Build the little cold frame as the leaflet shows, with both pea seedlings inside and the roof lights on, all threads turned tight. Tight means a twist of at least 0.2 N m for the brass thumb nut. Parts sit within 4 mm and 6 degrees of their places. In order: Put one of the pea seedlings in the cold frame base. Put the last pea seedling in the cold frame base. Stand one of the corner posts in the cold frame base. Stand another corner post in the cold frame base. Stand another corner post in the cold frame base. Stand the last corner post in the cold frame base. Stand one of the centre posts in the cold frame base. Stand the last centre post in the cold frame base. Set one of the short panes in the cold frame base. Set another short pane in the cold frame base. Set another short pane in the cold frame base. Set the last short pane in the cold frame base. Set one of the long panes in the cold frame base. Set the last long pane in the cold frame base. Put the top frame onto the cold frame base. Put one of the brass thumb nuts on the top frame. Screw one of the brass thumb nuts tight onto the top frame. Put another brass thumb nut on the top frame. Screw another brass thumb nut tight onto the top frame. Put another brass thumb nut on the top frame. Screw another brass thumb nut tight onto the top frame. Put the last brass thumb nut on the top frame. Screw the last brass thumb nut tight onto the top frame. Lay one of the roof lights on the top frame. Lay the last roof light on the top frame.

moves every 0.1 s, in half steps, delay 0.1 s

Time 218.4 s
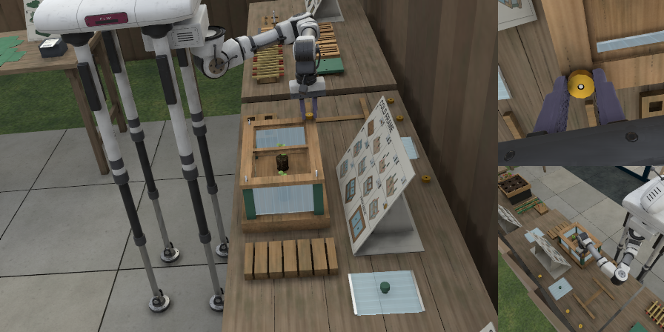C534 R522720629500600500402500519026e525676719

R498504501502616499500
R499502503502618499500
R499502503502618499500e500502500
R499502503501618497500e496488506
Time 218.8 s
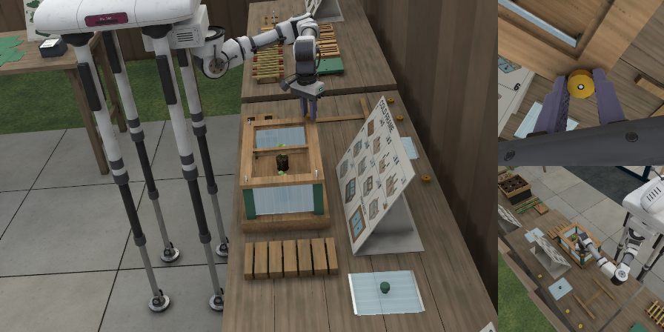C534 R522720629500600500450500587026e525675719

R499502503501618497500
R499502503504618498500
R499502503504618498500e499494503
R499502503502618499500e496484502
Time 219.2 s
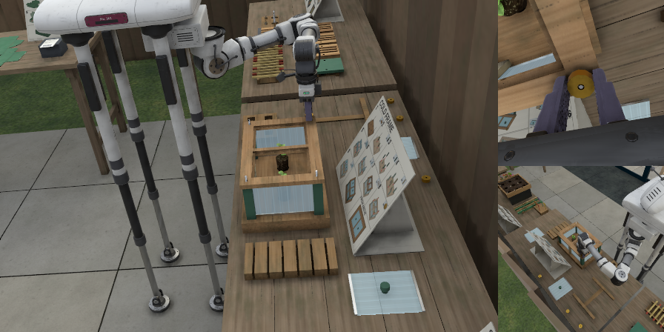C534 R522720630500600499543500590026e525675719

R502502504502616499500
R502502504504616498500
R502502504503610496500
R501502502501570497500
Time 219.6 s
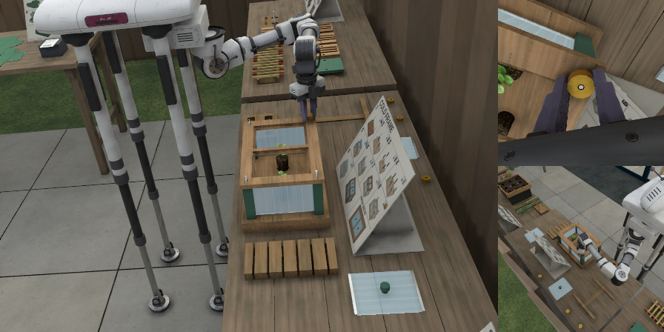C534 R522720630500600499593500537026e525677719

R501502502502526499500
hold
hold
R502502504502496499511
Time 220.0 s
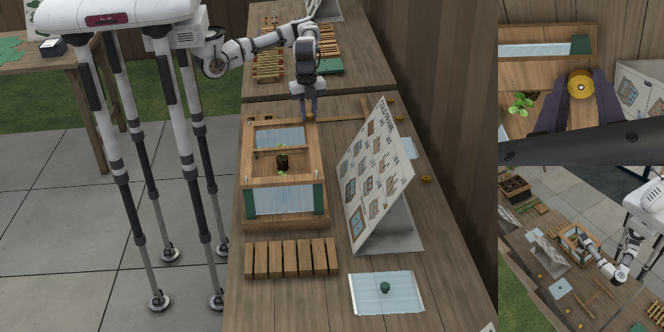C534 R522720630500600499598500517026e526678719

R502502504502482499500
R501502502500442500500
R500500500500404500500
R500498500500386500500
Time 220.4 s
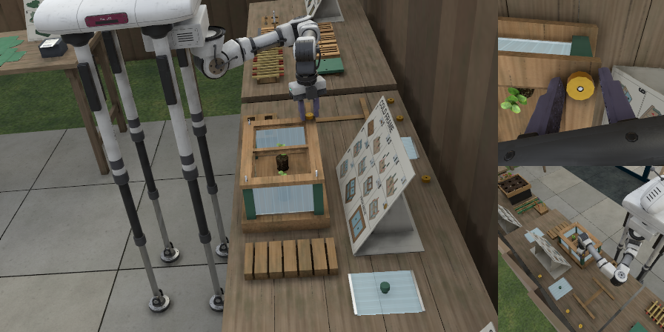C534 R522720630500600500584500554037e525675719

R499498498498382501500
R499500498498382501500
R499500498498382501500
R500500500498382501500
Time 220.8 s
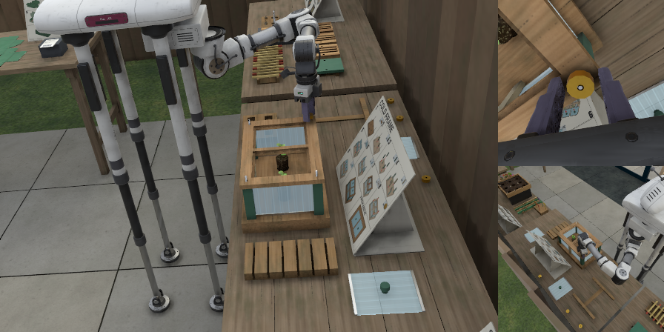C534 R522720630501600500524500597037e524669719

R500500500498382501500
R500500500498382501500
R500500500498382501500
R498500501496382502500e491474500
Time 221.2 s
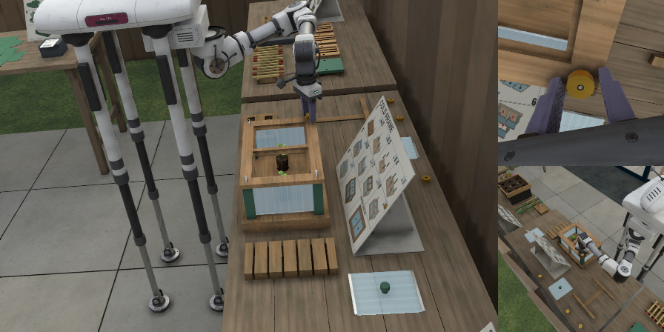C534 R522720630501600500441500580037e522662720

R500500500498382501500
R500500500498382501500
R499500498498382501500e496486500
R500500500498382501500e499500503
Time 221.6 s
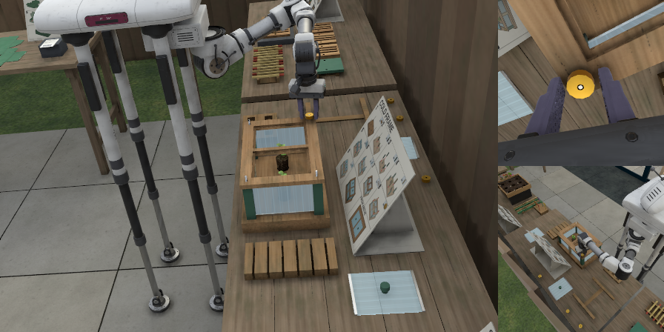C534 R522720630501600500400501495037e520657720

R500500500498382501500e499500503
R500500500498382501500e501506502
R500500500498382501500
R500500500498382501500e503506501
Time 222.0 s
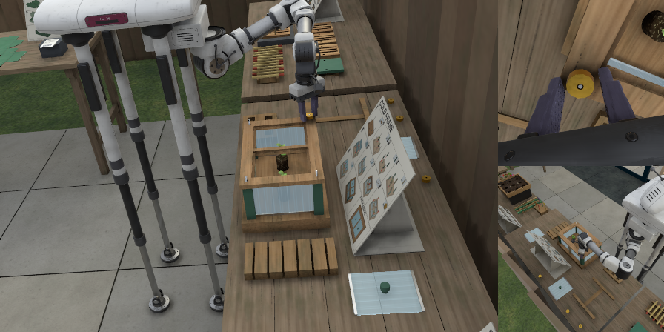C534 R522720630500600500431500428037e520656720

R500500500500382500500e503504501
R500500500498382501500e500500500
R500500500498390501500e500502500
R500500500498430501500
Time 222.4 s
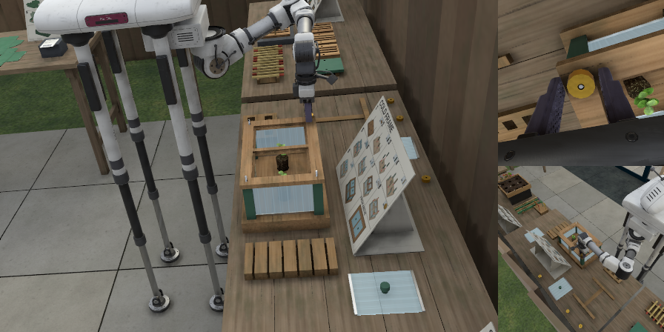C534 R522720630501600500511500401037e520657720

hold
hold
hold
R500500500502506499463
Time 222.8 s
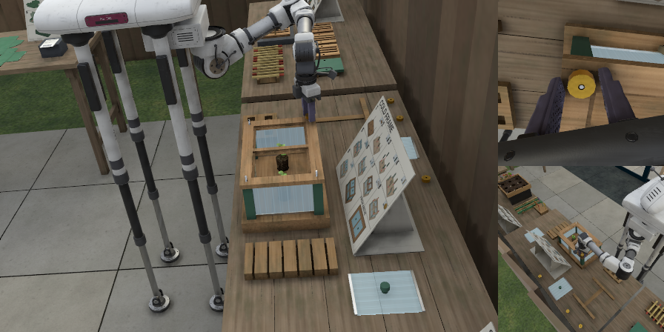C534 R522720630500600499531499405037e520657720

R500500500502518499500
R500500500500558500500
R500500500500596500500e512538501
R500500500502614499500
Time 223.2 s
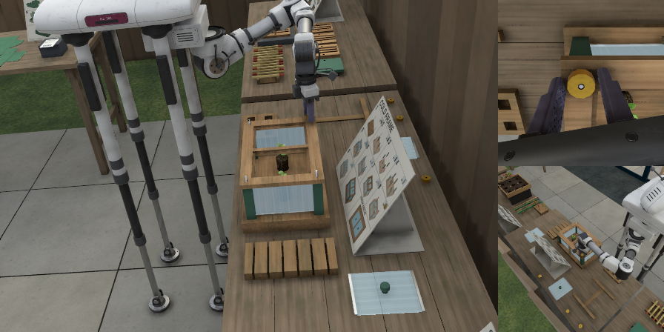C534 R522720630500600500502500400026e522661720

R500500500502618499500
R500500500502620499500
R500500500502620499500
R500498500502620499500
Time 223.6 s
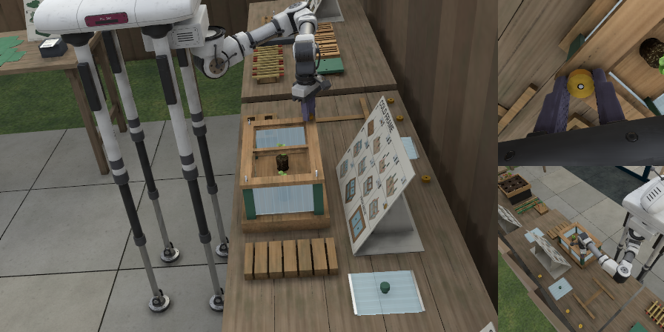C534 R522720630500600500418500443026e524668720

R500498500501620497500e507532496
R500498500501620497500
R499498498502620499500
R499498498502620499500
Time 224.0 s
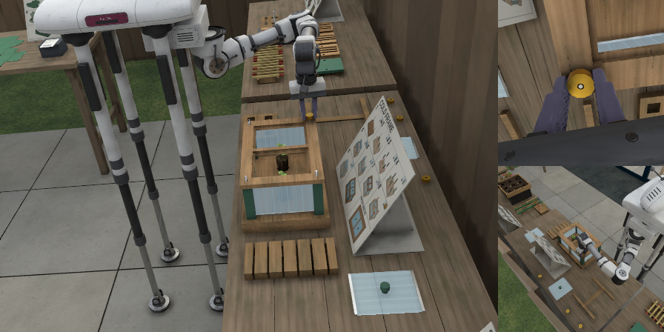C534 R522720630500600500404500528026e525674719

R499498498502620499500e500496500
R499498498500620500500
R497498499500618500500
R498498501502620499500e502510499
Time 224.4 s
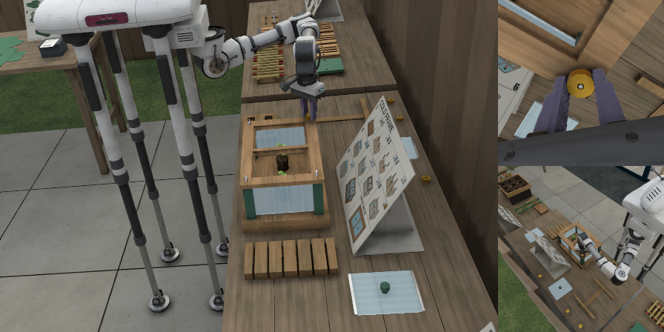C534 R522720630500600500451500587026e525676718

R497498499502620499500e497482504
R498498501502620499500
R498498501502620499500
R498498501502620499500e500500500
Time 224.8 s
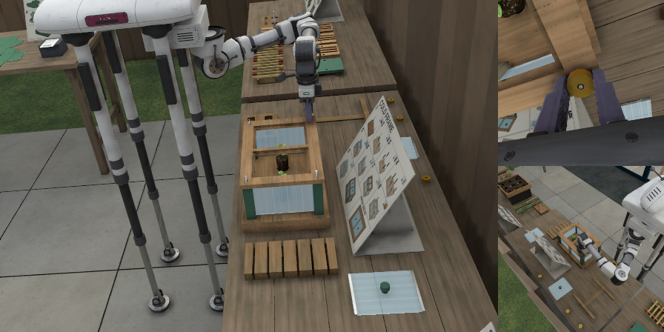C534 R522720629500600500536500593026e525676718

R498498501502620499500e497484504
R498498501502618499500
R498498501502610499500
R499498503501570497500
